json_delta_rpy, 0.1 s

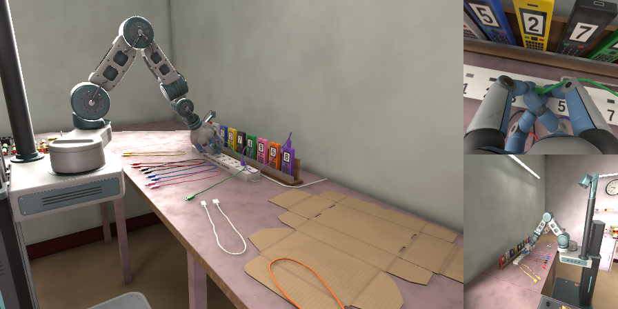R 597 147 38, 58 7 -81, -45 -81 -39, 0, tips 0 -23 156, 14 0 154, 0 -22 128, 5 0 144. Base. Camera -41 -921 416, 54 79 -30, 83 -56 1

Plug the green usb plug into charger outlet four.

{}
